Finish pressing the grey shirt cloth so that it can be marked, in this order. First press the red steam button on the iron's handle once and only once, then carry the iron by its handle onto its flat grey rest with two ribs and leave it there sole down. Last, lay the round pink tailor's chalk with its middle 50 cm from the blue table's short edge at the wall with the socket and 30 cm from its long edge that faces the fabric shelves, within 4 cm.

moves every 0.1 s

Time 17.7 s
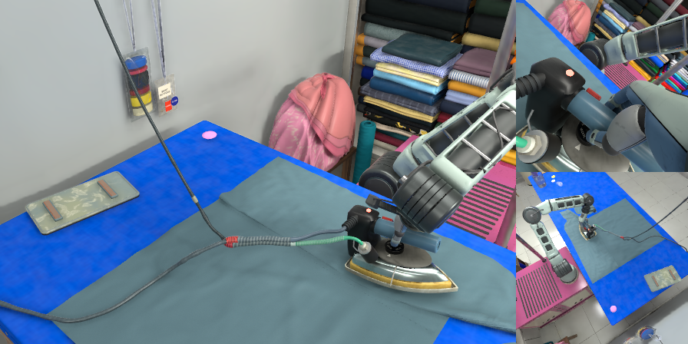C534 R569663431486599508544499590011t514528603i516556605m504549605r490547602l476552591e640603476

R500465502l501498500
R501465502
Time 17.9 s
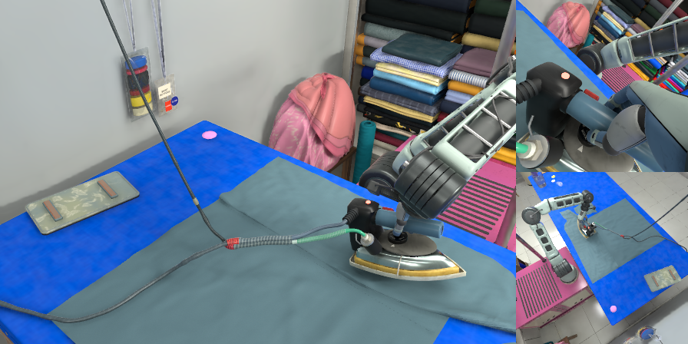C534 R569656431486599507545500590011t514529603i516556605m504549605r490547601l477553592e638601479

R501475500
hold
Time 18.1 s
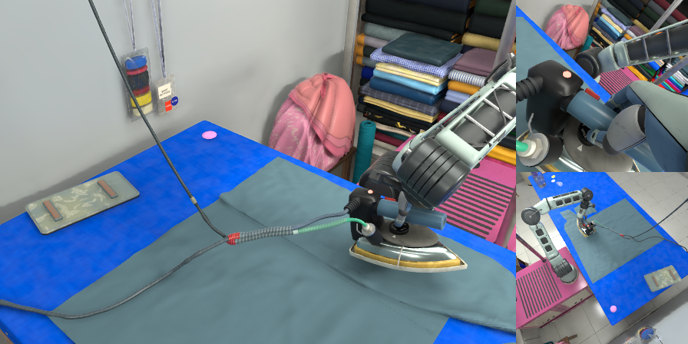C534 R569651431486599507545500589011t514529603i516556605m504549604r490547601l477552592e637600479

R501494501
hold
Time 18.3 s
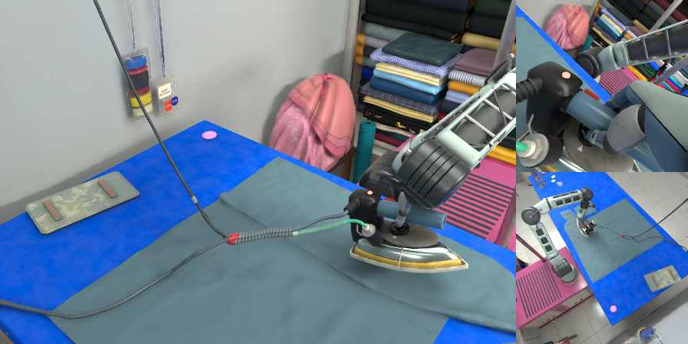C534 R569652431486599507545500589011t514529603i516556605m504549604r490547601l477552592e637600479

hold
hold
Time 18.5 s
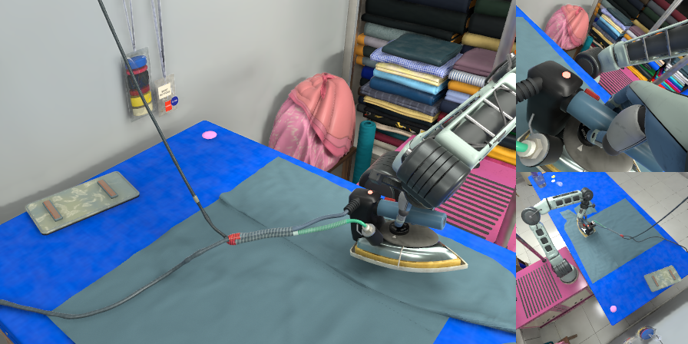C534 R569652431486599507545500589011t514529603i516556605m504549604r490547601l477552592e637600479

hold
hold
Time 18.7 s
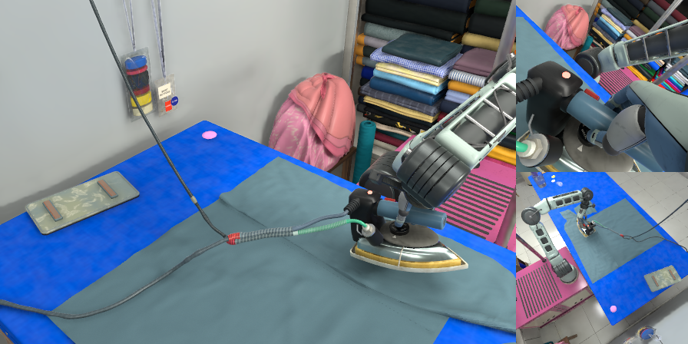C534 R569652431486599507545500589011t514529603i516556605m504549604r490547601l477552592e637600479

hold
hold
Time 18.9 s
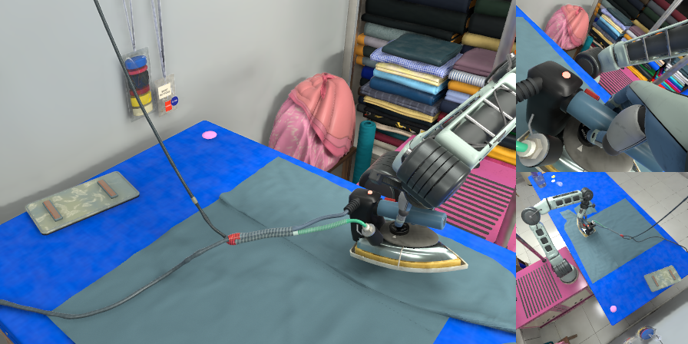C534 R569652431486599507545500589011t514529603i516556605m504549604r490547601l477552592e637600479

hold
hold
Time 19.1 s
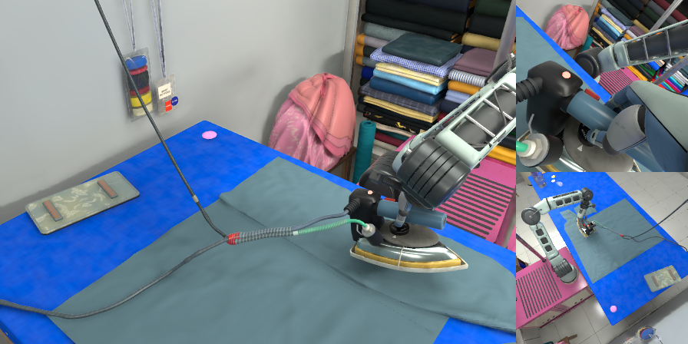C534 R569652431486599507545500589011t514529603i516556605m504549604r490547601l477552592e637600479

hold
hold
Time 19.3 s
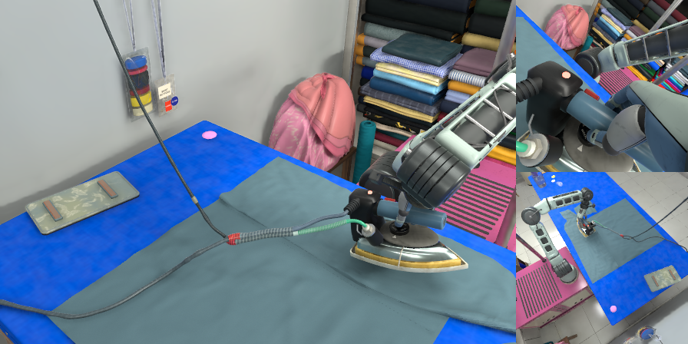C534 R569652431486599507545500589011t514529603i516556605m504549604r490547601l477552592e637600479

hold
hold
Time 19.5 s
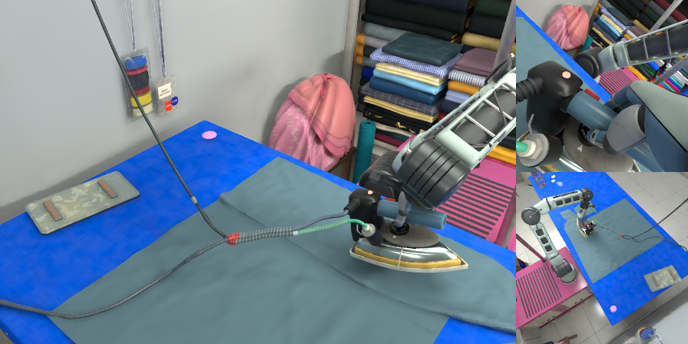C534 R569652431486599507545500589011t514529603i516556605m504549604r490547601l477552592e637600479

hold
hold
